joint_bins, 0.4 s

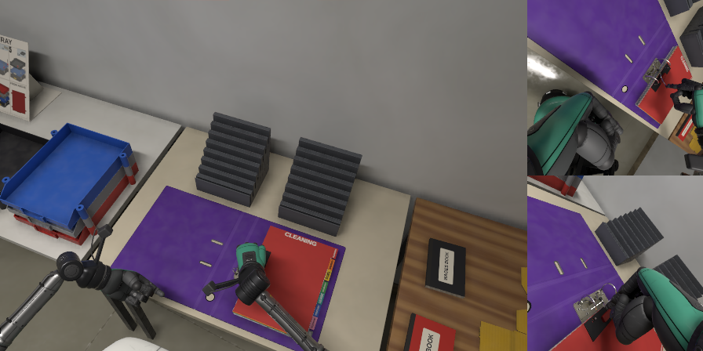R joints 64 20 -65 102 24 -71 39, 552 63 98, 21 0 -98, 85 50 18, 0, tips 21 44 81, 17 48 125, 6 44 74, -10 40 66, -22 39 60. L joints -20 54 31 130 100 -77 94, 370 222 159, -1 -98 -19, -42 -17 89, 0, tips 21 -44 80, 18 -46 124, 6 -44 74, -10 -40 66, -22 -38 60. Torso joints 202. Base. Camera 85 -143 1137, 59 21 -78, 37 -93 2

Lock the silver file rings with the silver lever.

120 132 124 136 120 128 134 0 128 128 128 128 128 128 128 128 128 128 128 128 128 128 128 75 47 176 140 86 147 93 0 128 128 128 128 128 128 128 128 128 128 128 128 128 128 128 128 128 128 128
